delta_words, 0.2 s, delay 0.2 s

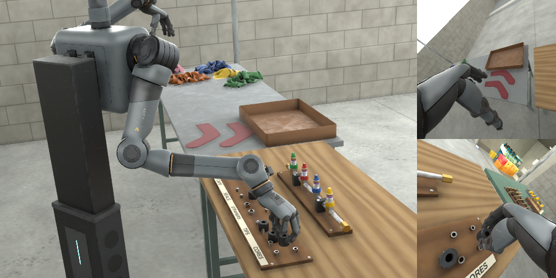R 166 780 1322, -1 100 -1, 75 0 -66, 23, tips 17 26 123, 25 64 125, 6 66 124, -14 43 56. L -218 310 2186, 0 100 0, -61 0 -79, 96, tips 17 13 122, 29 -106 123, 6 -107 125, -18 -107 121. Base. Camera 841, -2 34 94, 100 7 0

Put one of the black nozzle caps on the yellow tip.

R right 19 up 22 away 21 ccw 18 close 15t502515496i499492498m500493497r500500500 L right 0 B500500500
